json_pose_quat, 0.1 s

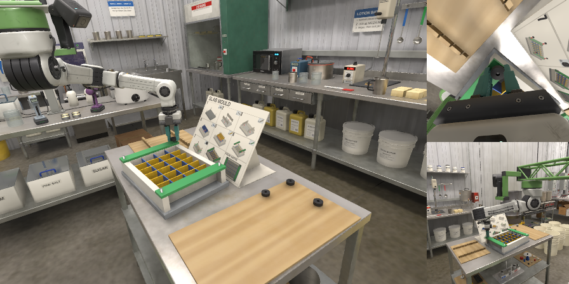R 762 121 107, 0 0 -100, 84 -54 0, 28. Base. Camera 385 -888 526, 46 79 -39, 85 -53 -7
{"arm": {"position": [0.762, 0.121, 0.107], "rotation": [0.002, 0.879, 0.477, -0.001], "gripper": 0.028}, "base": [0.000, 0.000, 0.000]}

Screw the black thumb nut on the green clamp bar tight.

{"arm": {"position": [0.763, 0.123, 0.107], "rotation": [0.002, 0.967, 0.254, -0.001], "gripper": 0.000}}
